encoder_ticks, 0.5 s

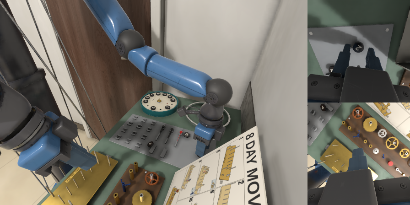R joints 21 -20 140 25 -105 -53, 346 -219 189, 34 31 -89, 67 -74 0, 0. L joints -21 37 46 0 -83 0, 598 13 46, 0 0 -100, -37 -93 0, 34. Torso joints 792. Base. Camera 544 -371 477, -25 79 -56, 96 29 -2
2283,1817,3641,2330,853,1443,0,1805,2465,2569,2049,1108,2046,34,792,0,0,2048

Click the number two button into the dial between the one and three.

2283,1817,3641,2330,853,1443,0,1806,2483,2488,2049,1169,2066,34,792,0,0,2048
